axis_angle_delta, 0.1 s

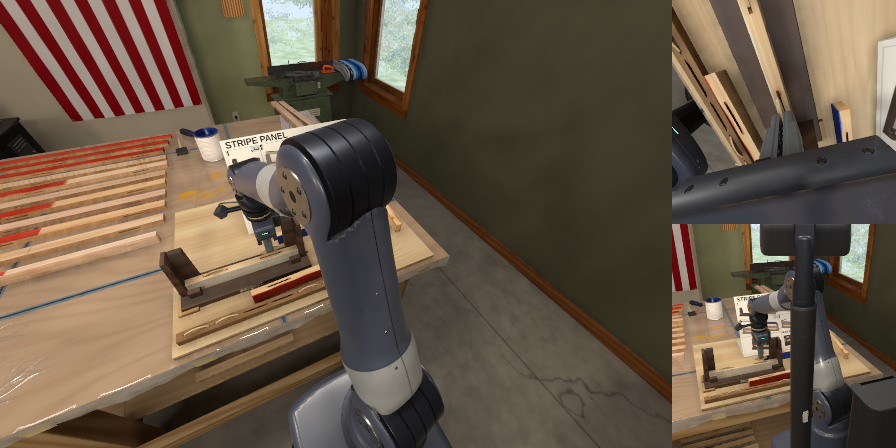R 497 113 104, 0 0 -100, 100 1 0, 3. Base. Camera 16 122 628, 66 -28 -70, -39 -92 0

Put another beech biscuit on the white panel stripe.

position: -0.1 -0.1 -0.6; gripper: 0.0
base: 0.0 0.0 0.0
